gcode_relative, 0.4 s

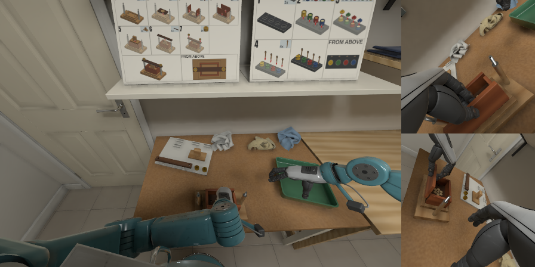R 413 -266 192, 0 0 -100, 42 91 0, 96, tips 15 -12 123, 21 106 124, 4 106 125. L 320 -41 128, -2 -5 -100, -99 -13 3, 5, tips 15 -38 125, 21 -59 127, 4 -58 126. Base. Head 11 43. Camera 125 15 686, 72 13 -68, 18 -98 0

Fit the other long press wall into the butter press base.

T2 G91 G1 X-1.9 Y0.1 Z-20.6 A0.6 B-2.7 C0.0 S0.0
